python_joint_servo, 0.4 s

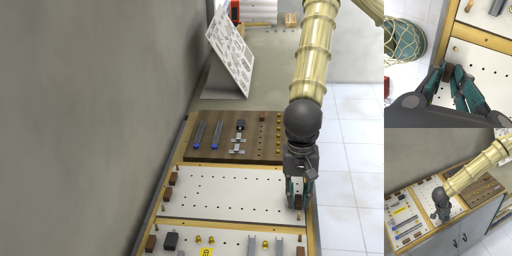R joints 135 20 51 117 -56 -58 -10, 599 18 57, 0 0 -100, 99 -14 0, 23. Torso joints 545. Base. Camera 770 837 777, 8 -85 -52, -100 -4 -9
arm.servo_j([2.348, 0.343, 0.891, 2.036, -0.977, -1.010, -0.169])
arm.gripper.move(0.023)
torso.move(0.545)
base.move(0.000, 0.000, 0.000)

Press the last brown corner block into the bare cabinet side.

arm.servo_j([2.349, 0.344, 0.891, 2.035, -0.976, -1.010, -0.170])
arm.gripper.move(0.031)
